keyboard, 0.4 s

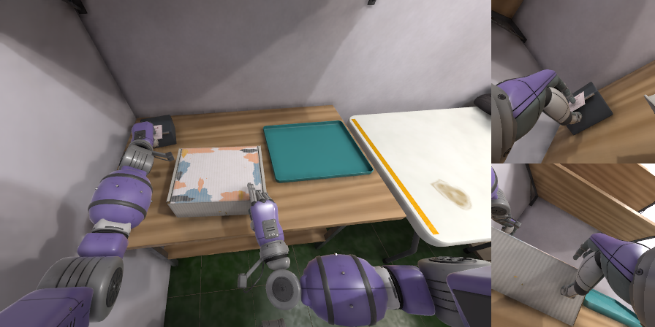R 15 482 253, -24 54 81, -4 -84 54, 44, tips 15 6 124, 15 87 125, 6 43 75, -10 40 66. L -339 495 516, -18 80 58, 23 60 -76, 12, tips 15 -28 124, 15 -66 125, 6 -43 74, -10 -40 66. Base. Head -9 52. Camera 1334, 0 78 62, 100 0 0

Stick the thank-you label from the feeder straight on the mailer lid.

R> x1 L> r2 w1 x8 thumb 0 -3 -1 index 0 5 -1 middle 0 0 -1 ring 0 0 -1
